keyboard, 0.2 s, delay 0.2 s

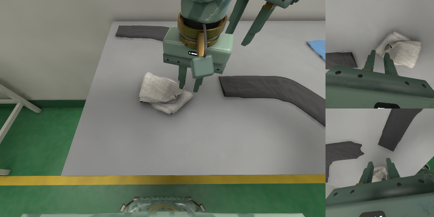R 171 174 292, -3 100 -1, 60 1 -80, 35. L 65 251 211, 5 100 0, -94 5 33, 24. Base. Head 0 60. Camera 472, 0 87 50, 100 0 0

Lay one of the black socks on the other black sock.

R> a2 f1 w2 L> a10 r8 w8 i2 q3 z3
